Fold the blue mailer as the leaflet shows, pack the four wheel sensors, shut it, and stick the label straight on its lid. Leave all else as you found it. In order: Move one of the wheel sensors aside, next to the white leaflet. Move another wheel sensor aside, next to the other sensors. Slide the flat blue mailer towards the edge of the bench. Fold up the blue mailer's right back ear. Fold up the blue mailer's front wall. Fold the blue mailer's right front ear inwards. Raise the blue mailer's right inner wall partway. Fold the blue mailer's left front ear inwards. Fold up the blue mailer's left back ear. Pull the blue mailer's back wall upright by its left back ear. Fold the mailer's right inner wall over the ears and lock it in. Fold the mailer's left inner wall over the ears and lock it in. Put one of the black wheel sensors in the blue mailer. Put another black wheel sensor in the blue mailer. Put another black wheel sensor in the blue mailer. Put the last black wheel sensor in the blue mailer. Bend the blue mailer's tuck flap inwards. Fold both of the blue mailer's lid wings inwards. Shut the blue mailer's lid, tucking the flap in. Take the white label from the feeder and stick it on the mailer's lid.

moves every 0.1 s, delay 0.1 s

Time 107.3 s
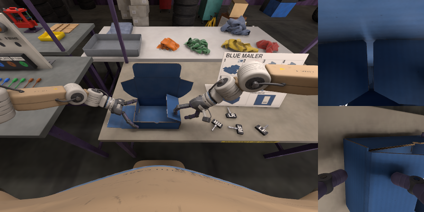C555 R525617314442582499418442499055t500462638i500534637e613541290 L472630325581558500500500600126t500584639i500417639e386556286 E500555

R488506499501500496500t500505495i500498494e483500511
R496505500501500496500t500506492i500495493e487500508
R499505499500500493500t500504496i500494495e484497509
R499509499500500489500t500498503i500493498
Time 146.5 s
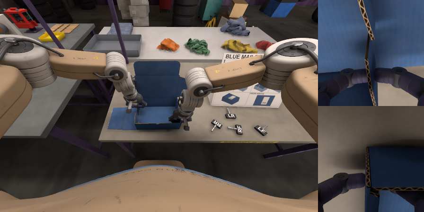C556 R526635314495599509400495498004t500487630i500508629e576539304 L469630335507598517400505508000t500510628i500495629e421537303 E500555

Lt500491495i500514491
Lt500498499i500504498
Lt500502500i500499500
Lt500504500i500496500
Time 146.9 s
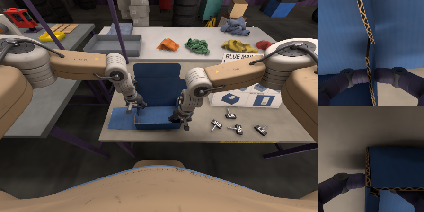C556 R526634314495599509400495498004t500487630i500508629e576539304 L470630335506598517400505508000t500511628i500495629e421537303 E500555

Lt500507500i500490500
Lt500510502i500487501
Rt500513492 Lt500504501i500491501
Li500495501
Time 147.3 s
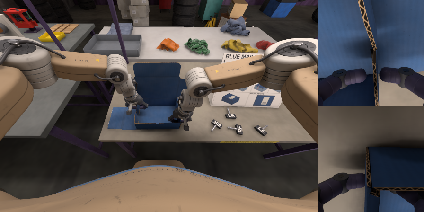C556 R526634314495599509400495498004t500487630i500508629e576539304 L470631334506598516401505509018t500520630i500485629e422538303 E500555

Lt500498500
hold
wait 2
L500494499
L500480500
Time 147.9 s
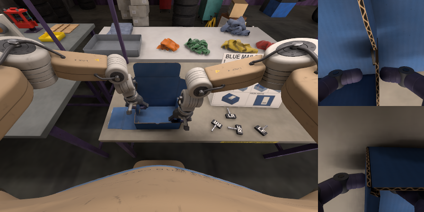C556 R526634314495599509400495498004t500487630i500508629e576539304 L470631334506598517401505509019t500518630i500482630e422538303 E500555

L500467501
Ri500480485 L500461502
L508465501500500498500t500495500i500504500
L530477498499502492500
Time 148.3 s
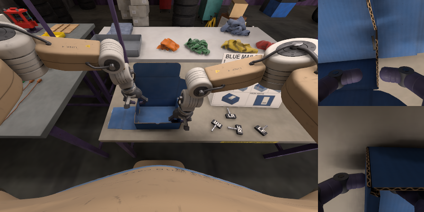C556 R526634314495599509400495498004t500487630i500508629e576539304 L470618335507598517401506509019t500518630i500482630e420531302 E500555

L551488495498504486500i500504500e514501501
L561493495497505481500t500497500i500504500
L562493495497506477500t500497500i500504500
L560492496497506472500t500497500i500504500
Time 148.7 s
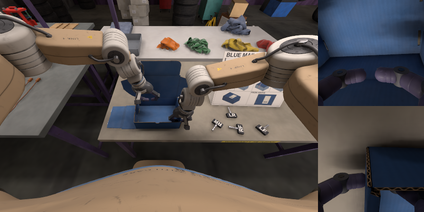C556 R526632314495599509400495498004t500487630i500508629e576537304 L491611334529595513405527514009t500513630i500487630e424528303 E500555

L559494497498506469500t500497500i500504500
L559495499499506467500t500497500i500504500
L561495499499506467500t500496500i500504500
L560495499500505471500t500496500i500504500e518539495
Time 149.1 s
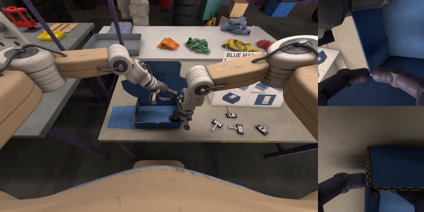C556 R526632314495599509400495498004t500487630i500508629e576537304 L518608333567574505427565520000t500509630i500492630e424541303 E500555

Rt500513491i500480486 L552496498501503477500t500501500i500501500e523532494
L530497498501501486500t500497498i500506497e516520496
L510499499t500498498i500504498
Lt500493496i500511494
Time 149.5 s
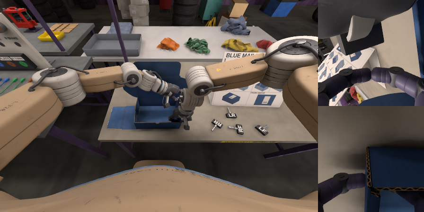C556 R526633314495599509400495498004t500488630i500508629e576538304 L536607333584554502447582523000t500507630i500494630e431554301 E500555

Lt500497499i500504498
Lt500499499i500502499
hold
L498503499500496500500t500499499i500502499
L496509501500492500500
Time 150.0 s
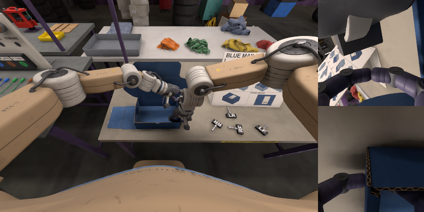C556 R526633314495599509400495498004t500487630i500508629e576538304 L536607333585553503448582523000t500507630i500494630e431555301 E500555

L495511501500492500500
L496510499
L497509499t500499499
L497508499i500502499
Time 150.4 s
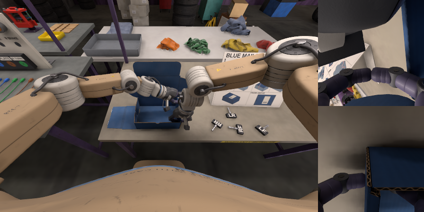C556 R526633314495599509400495498004t500487630i500508629e576538304 L535611334584553510446582518000t500507630i500494630e428559300 E500555

L497511499
L497514498i500503499
L497514498t500503501i500503498
hold
